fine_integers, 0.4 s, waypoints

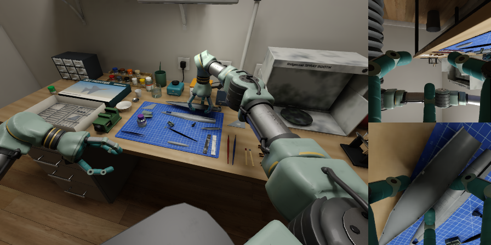R 638 -454 32, 0 0 -100, -69 73 0, 57, tips 0 -37 142, 31 18 141, -32 19 142. L 489 -8 85, -40 -75 -53, 89 -17 -42, 58, tips 0 37 146, 32 -19 147, -32 -19 147. Camera 101 -44 494, 67 -39 -64, -50 -87 0
63765,-45449,3169,11572,-29195,7,5732,0,-3731,14169,3091,1837,14143,-3170,1853,14154,48933,-820,8518,17628,18276,-13448,5816,0,3701,14614,3211,-1860,14662,-3213,-1859,14662

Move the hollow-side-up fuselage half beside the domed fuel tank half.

63819,-45393,4959,11581,-29194,-11,5309,0,-3544,14047,3004,1725,14107,-2941,1686,14036,48936,-811,8513,17630,18276,-13446,5864,0,3723,14617,3239,-1883,14669,-3241,-1882,14669
